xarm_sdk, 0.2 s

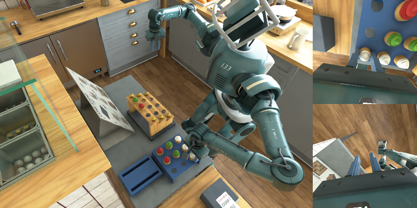R 332 -394 218, 1 0 -100, -100 -7 -1, 29. L 317 288 75, 0 0 -100, 36 -93 0, 32. Base. Camera 574 653 966, -14 -62 -77, -97 24 -1
right.set_servo_cartesian([331.8, -393.7, 217.8, -179.4, 0.1, -86.2])
right.set_gripper_position(224)
left.set_servo_cartesian([316.6, 287.6, 74.6, -179.8, -0.3, 21.1])
left.set_gripper_position(250)
base.move(0.0, 0.0, 0.0)

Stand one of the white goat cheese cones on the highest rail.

left.set_servo_cartesian([316.6, 287.6, 92.6, -179.8, -0.3, 21.0])
left.set_gripper_position(242)
base.move(0.1, 0.0, 0.0)
